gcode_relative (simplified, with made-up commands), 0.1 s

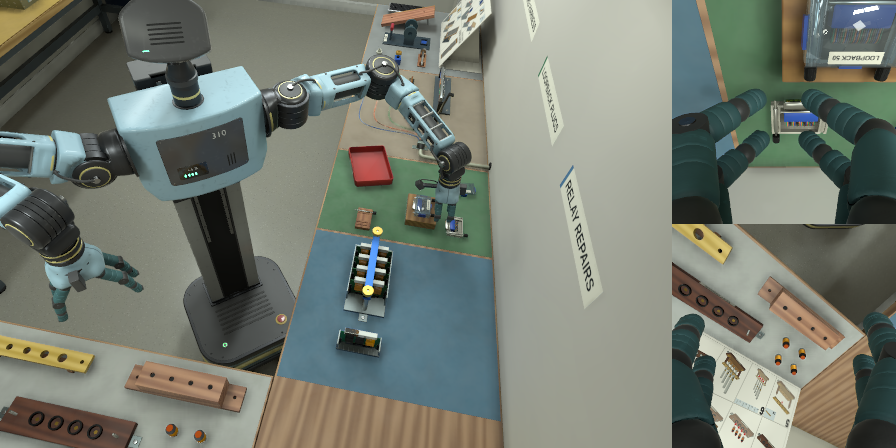R 369 -291 331, 0 0 -100, 0 100 0, 112, tips 19 -66 131, 19 66 131, -19 66 131, -19 -66 131. L 361 594 83, 7 9 -99, -77 63 0, 25, tips 19 20 131, 19 -21 131, -19 -20 131, -19 20 131. Base. Camera 911 -114 1051, -53 32 -78, 47 88 4

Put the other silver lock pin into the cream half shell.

T2 G91 G1 X-15.8 Y-16.4 Z-0.1 A0.0 B0.0 C0.0 S25.0
